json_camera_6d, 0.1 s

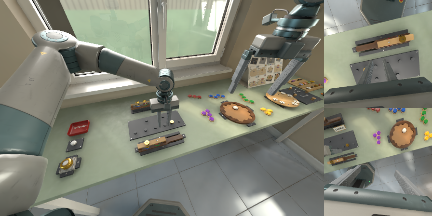R 325 -65 394, 0 74 67, 100 6 -7, 128. L 10 86 592, 0 74 67, -97 16 -18, 35. Camera 540, 0 -74 -68
{"right": {"position": [0.325, -0.065, 0.394], "rotation": [0.092, -0.670, 0.736, 0.996, 0.061, -0.069], "gripper": 0.128}, "left": {"position": [0.010, 0.086, 0.592], "rotation": [0.239, 0.653, -0.719, -0.971, 0.157, -0.179], "gripper": 0.035}}

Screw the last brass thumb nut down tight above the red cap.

{"right": {"position": [0.325, -0.065, 0.394], "rotation": [0.092, -0.671, 0.736, 0.996, 0.061, -0.070], "gripper": 0.128}, "left": {"position": [0.038, 0.066, 0.616], "rotation": [0.735, 0.459, -0.498, -0.678, 0.494, -0.544], "gripper": 0.035}}
